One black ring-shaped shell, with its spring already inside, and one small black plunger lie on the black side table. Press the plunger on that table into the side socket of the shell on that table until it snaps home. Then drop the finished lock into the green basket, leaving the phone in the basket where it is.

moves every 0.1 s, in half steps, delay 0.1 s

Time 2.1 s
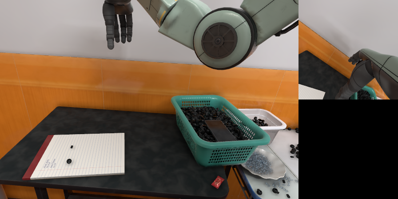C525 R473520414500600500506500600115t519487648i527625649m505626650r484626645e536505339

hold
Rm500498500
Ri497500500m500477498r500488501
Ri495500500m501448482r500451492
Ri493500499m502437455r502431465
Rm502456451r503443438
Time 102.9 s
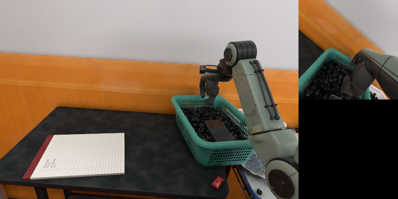C525 R561572420499600507497493600015t522532629i523580631m508552589r487548580e583573326

R502438491
R502458494498500499500
R501478496
hold
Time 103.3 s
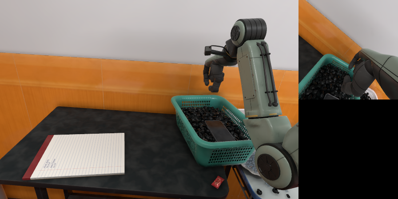C525 R562560419500600507497493600015t522532629i523580631m508552589r487548580e581571333

hold
hold
hold
hold
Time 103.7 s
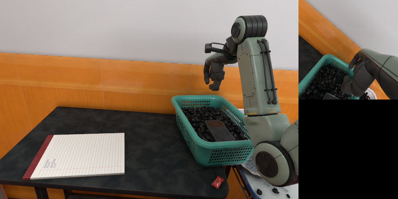C525 R562559418500600506497494600015t522532629i523580631m508552589r487548580e581571333

hold
hold
hold
hold
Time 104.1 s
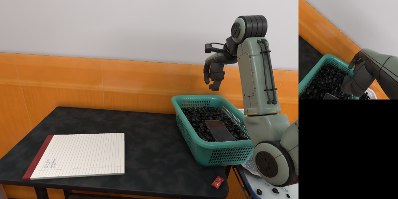C525 R562559418500600506497494600015t522532629i523580631m508552589r487548580e581571333

hold
hold
hold
hold
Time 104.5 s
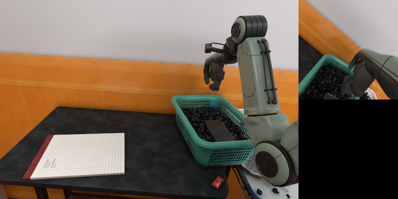C525 R562559418500600506497494600015t522532629i523580631m508552589r487548580e581571333

hold
hold
hold
hold
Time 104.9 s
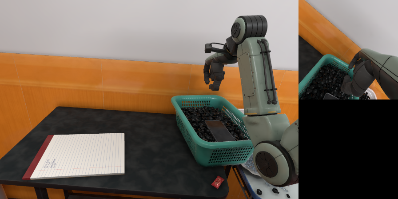C525 R562559418500600506497494600015t522532629i523580631m508552589r487548580e581571333

hold
hold
hold
hold
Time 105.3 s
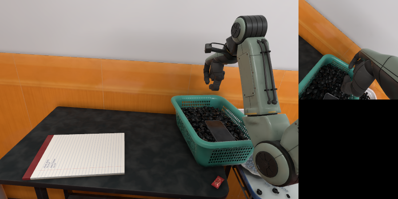C525 R562559418500600506497494600015t522532629i523580631m508552589r487548580e581571333

done
